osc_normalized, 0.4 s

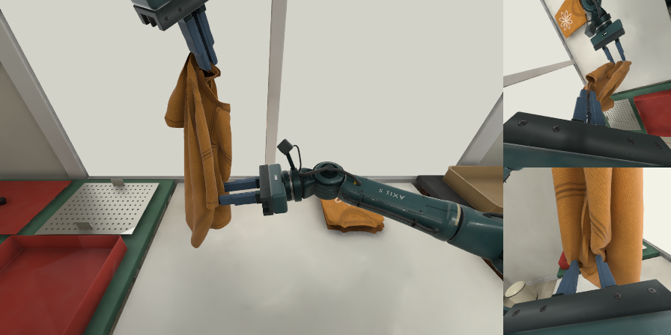R 468 52 1044, 1 99 -17, 100 -1 -3, 32. L 493 69 1300, 40 -17 -90, -65 64 -41, 4. Base. Head 0 35. Camera 117 0 1357, 82 0 -57, 0 -100 0

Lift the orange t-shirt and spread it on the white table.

[0.010, 0.019, 0.000, 0.000, 0.000, 0.000, 0.48, 0.000, 0.000, 0.000, 0.000, 0.000, 0.000, 1.00, 0.000, 0.000, 0.000, 0.000, 0.000]
